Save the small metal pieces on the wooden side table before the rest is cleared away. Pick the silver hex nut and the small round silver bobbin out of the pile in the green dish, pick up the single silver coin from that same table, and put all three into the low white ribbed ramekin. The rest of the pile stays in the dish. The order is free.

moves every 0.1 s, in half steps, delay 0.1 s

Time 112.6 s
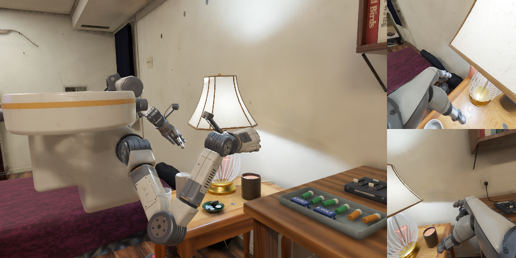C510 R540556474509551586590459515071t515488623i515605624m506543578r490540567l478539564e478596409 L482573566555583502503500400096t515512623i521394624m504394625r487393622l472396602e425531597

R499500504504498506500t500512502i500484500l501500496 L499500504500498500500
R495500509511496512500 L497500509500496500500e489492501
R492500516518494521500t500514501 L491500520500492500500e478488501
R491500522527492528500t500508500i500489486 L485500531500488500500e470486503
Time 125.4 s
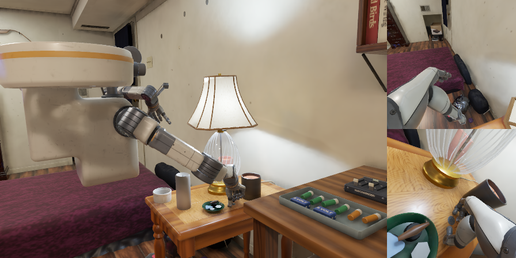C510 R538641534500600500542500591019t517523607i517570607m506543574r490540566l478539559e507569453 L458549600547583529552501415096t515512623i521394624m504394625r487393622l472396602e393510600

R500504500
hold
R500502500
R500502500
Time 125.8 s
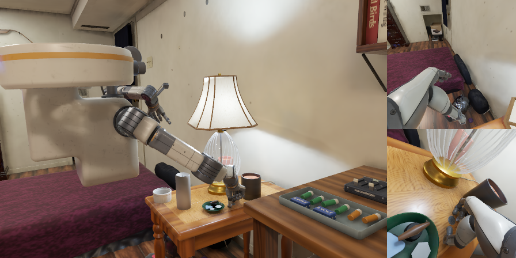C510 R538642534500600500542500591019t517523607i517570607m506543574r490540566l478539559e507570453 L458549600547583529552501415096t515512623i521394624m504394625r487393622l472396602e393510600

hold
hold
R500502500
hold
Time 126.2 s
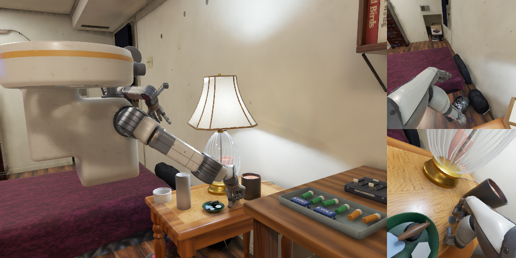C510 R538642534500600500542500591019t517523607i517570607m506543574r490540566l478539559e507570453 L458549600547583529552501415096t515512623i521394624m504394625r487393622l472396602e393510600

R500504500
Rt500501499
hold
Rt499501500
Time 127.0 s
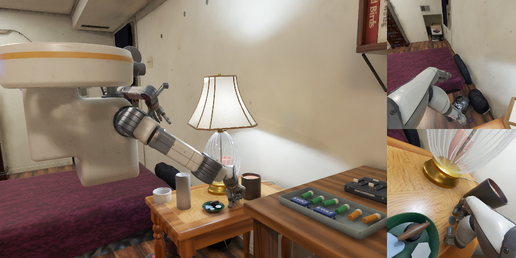C510 R538642534500600500542500591017t516524606i517570607m506543574r490540566l478539559e507570453 L458549600547583529552501415096t515512623i521394624m504394625r487393622l472396602e393510600

Rt501504500i500495500
Rt501503500i501495500
Ri501495500
Rt500497500i500495500
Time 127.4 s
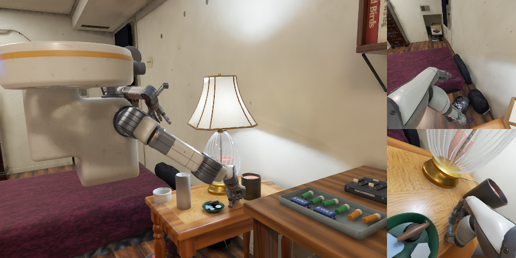C510 R538642534500600500542500591010t517528606i518564607m506543574r490540566l478539559e507570453 L458549600547583529552501415096t515512623i521394624m504394625r487393622l472396602e393510600

Ri500495500
Rt500500499i500499499
Rt501505499i501497499m500500497r500501498l501500498
Rt501507499i501497498r500500497
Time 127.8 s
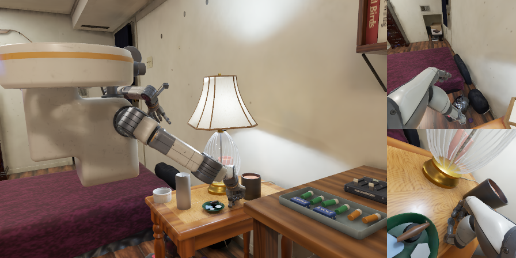C510 R538642534500600500542500591011t517527606i518562607m506543574r490540565l478539559e507570453 L458549600547583529552501415096t515512623i521394624m504394625r487393622l472396602e393510600

Rm500500497l501501497
Rm500500497r500500497
Rm500500497r500500497l501500498
Rm500500497l500500498
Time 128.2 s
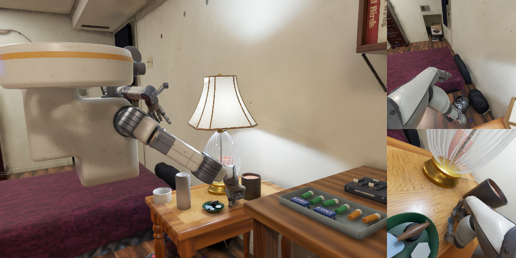C510 R538642534500600500542500591009t518529606i518563608m506543569r490540561l479540556e507570453 L458549600547583529552501415096t515512623i521394624m504394625r487393622l472396602e393510600

Rt500503498m500500497r500500497l500500498
R500498500
R500496500m500500497r500501497l500501498
R498488499t499502499m500500497l500501498
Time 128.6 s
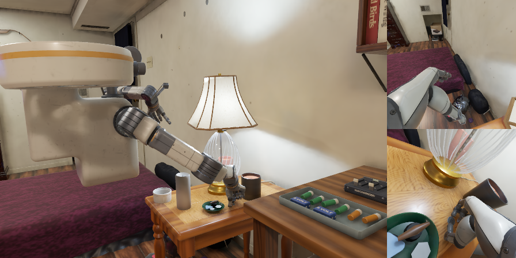C510 R538641534500600500542500591009t518529606i518563608m506544566r490540558l478540553e507570453 L458549600547583529552501415096t515512623i521394624m504394625r487393622l472396602e393510600

R496480499t499500499i500496498m500501498
R494472498i500497499m500501500r500502500
R491464497m500500502r500501501l500500501
R487454496r500501502
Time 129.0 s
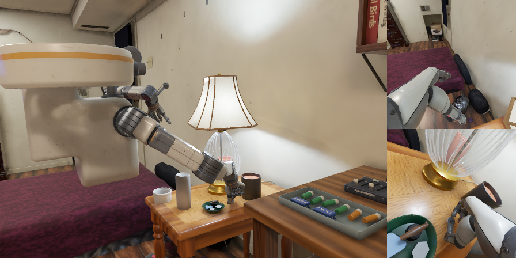C510 R536636534500600500542500591010t517528606i518563608m506544565r490542558l478541552e508568450 L458549600547583529552501415096t515512623i521394624m504394625r487393622l472396602e393510600

R485444495501498498500m500500502l501500502
R483432494
R481424494498498499500i501497499
R479424493498498499500t500502499i501496498
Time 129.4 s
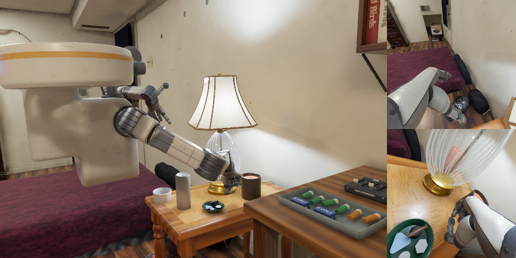C510 R533622532502600500541499591010t517528606i518563608m506544567r490542560l479541554e509563445 L458549600547583529552501415096t515512623i521394624m504394625r487393622l472396602e393510600

R481430494m500500499r500500499l500500499
R481442494500498500500t500503499i500495498m500500498r500500498l500500498
R482450498499496497500t500503498m500500497
R477460499499496497500r499501498l500501498
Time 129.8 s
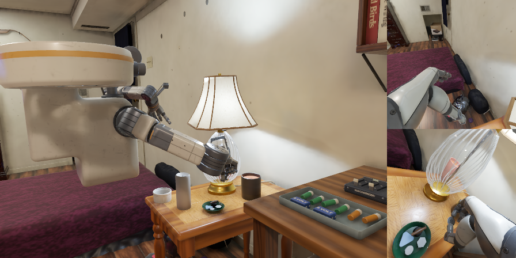C510 R529608531503600500539499592010t517529607i518563608m506544565r490542558l479541553e511559442 L458549600547583529552501415096t515512623i521394624m504394625r487393622l472396602e393510600

R472472501499494496500t500502498e506484496
R461480502499490491500t499500499i500497499m500500501l501500500
R450484505497488489500i501497498m500500502r500499501l500499501
R437486506498484487500m500500503r500499502l500499502
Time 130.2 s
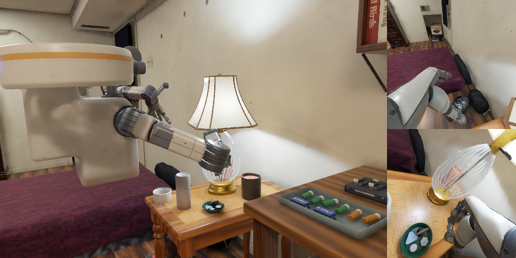C510 R521603532510600499533497594010t517528606i518563608m506544565r490543557l479541552e512557442 L458549600547583529552501415096t515512623i521394624m504394625r487393622l472396602e393510600

R428486508497482482500t500501499i501496498
R419486509498480480500t500502499
R415484510496478480500t500503498m500500499r500500499l501500500
R417484508496478480500i501495498m500500498r500501498l501501499
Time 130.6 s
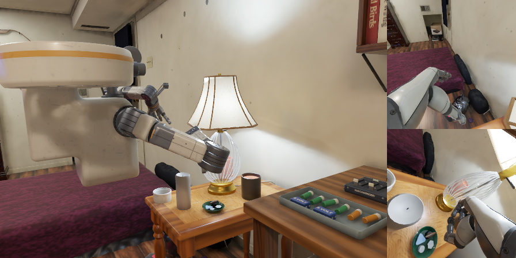C510 R505599534524597500518495598010t517528607i518563608m506544567r490542559l478541554e512559446 L458549600547583529552501415096t515512623i521394624m504394625r487393622l472396602e393510600

R419484509498478480500t500504498m500500497l500501498
R421488510497480482500i501494497r500501498
R432492509497484484500m500501498
R439498513498486487500l500500499
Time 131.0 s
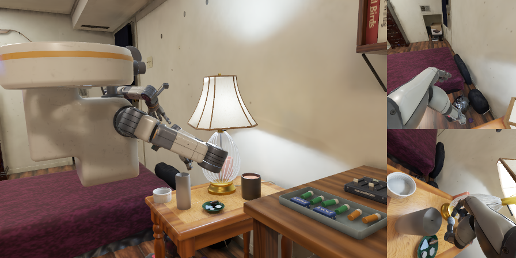C510 R489596536537593503503495600010t517529607i518563608m506544564r490543557l478542552e511562457 L458549600547583529552501415096t515512623i521394624m504394625r487393622l472396602e393510600

R443506519497488489500e491510560
R443514525497488491500t500502498i501495498
R439518532497488489500t499500499i500497499m500499501r500500501l501500501
R436522536499488489500m500499503r500499502l501499502
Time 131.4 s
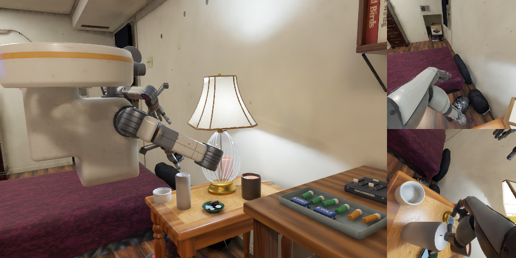C510 R475599543545589506493497600010t517529607i518563608m506545564r490543557l478542552e508565471 L458549600547583529552501415096t515512623i521394624m504394625r487393622l472396602e393510600

R440522535499488489500r500499503
R448520531499490491500t500501499m500500503l501499502
R455522527500492494500
R466524520500494494500
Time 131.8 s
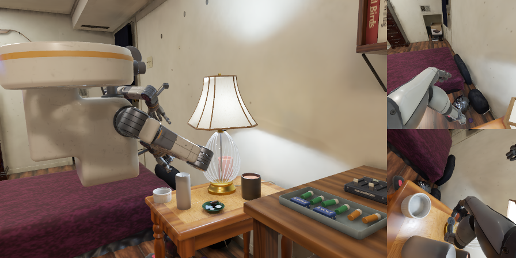C510 R465603549550587508486499599010t517528607i518563608m506544567r490542559l479540554e500569483 L458549601547583529552501415096t515512623i521394624m504394625r487393622l472396602e393510600

R475530513499496496500
R482540509499496497500e486510510
R487550508501496498500e489510503
R489556507501496498500
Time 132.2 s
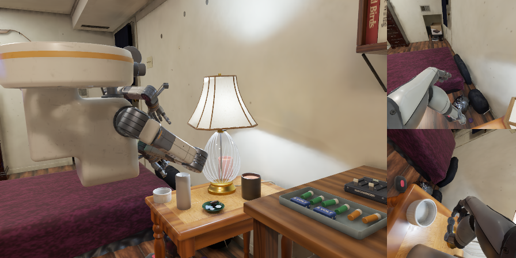C510 R460613552552585509483500599010t517528607i518563608m506544567r490542560l479540554e497572486 L458549601547583529552501415096t515512623i521394624m504394625r487393622l472396602e393510600

R490558505501498498500
R490554505501498498500
R492546504
R495534503500498500500
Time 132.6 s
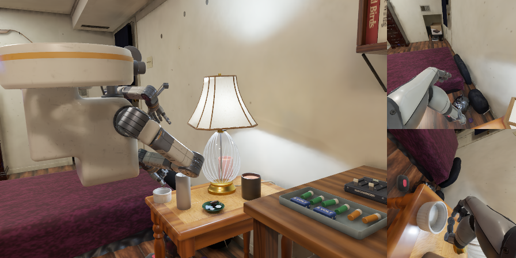C510 R459623553553584510482500598010t517528607i518563608m506544567r490542560l479540554e493576485 L458549600547583529552501415096t515512623i521394624m504394625r487393622l472396602e393510600

R497524501
R497514501
R499506502
hold
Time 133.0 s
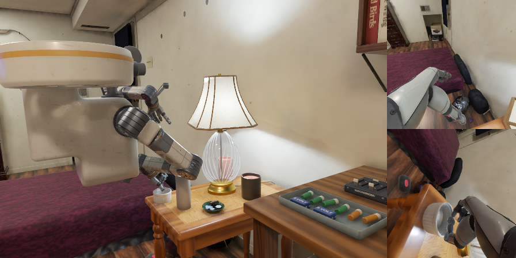C510 R458626553553584510481500598010t517528607i518563608m506544567r490542560l479540554e492577484 L458549600547583529552501415096t515512623i521394624m504394625r487393622l472396602e393510600

R500500500
hold
hold
R500502506501500498500
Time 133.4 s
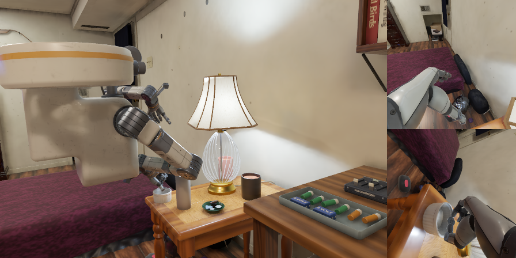C510 R458626553553584510481500598010t517528607i518563608m506544567r490542560l479540554e492577484 L458549600547583529552501415096t515512623i521394624m504394625r487393622l472396602e393510600

R503502511
R503504511
R502506507500498500500
R499510502
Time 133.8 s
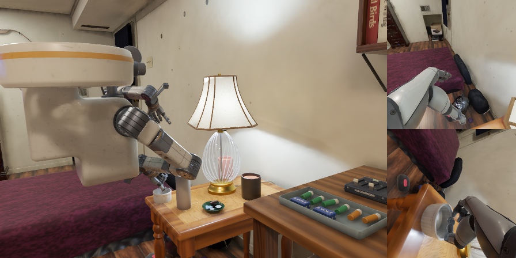C510 R459627555554584511481500598010t517528607i518563608m506544567r490542560l479540554e492577485 L458549600547583529552501415096t515512623i521394624m504394625r487393622l472396602e393510600

R500512500
Re500498506
hold
hold
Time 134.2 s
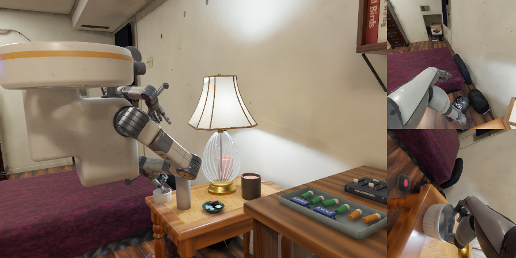C510 R458629555554584511481500598010t517528607i518563608m506544567r490542560l479540554e492577486 L458549600547583529552501415096t515512623i521394624m504394625r487393622l472396602e393510600

hold
hold
Rt500500499i500499500
Rt500499500i500501500
